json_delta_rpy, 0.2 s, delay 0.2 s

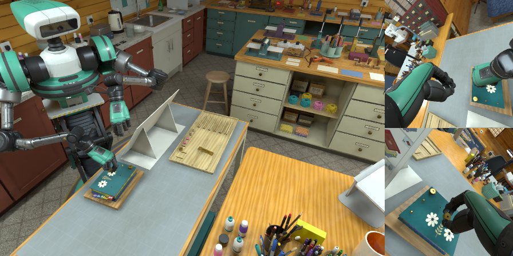R 441 11 117, 2 0 -100, 71 70 1, 12, tips 15 32 124, 24 58 125, 7 61 125, -10 43 56, -22 42 51. L 463 85 311, -5 6 -100, -93 35 7, 0, tips 15 -42 124, 24 -50 125, 7 -51 125, -10 -41 61, -21 -40 55. Base. Camera 1310 -133 977, -65 45 -61, 57 82 1

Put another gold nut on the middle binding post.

{"right": {"position": {"x": -8.9, "y": 25.8, "z": -7.0}, "rotation": {"roll": -0.3, "pitch": 0.6, "yaw": 3.3}, "grip": 0.00}}
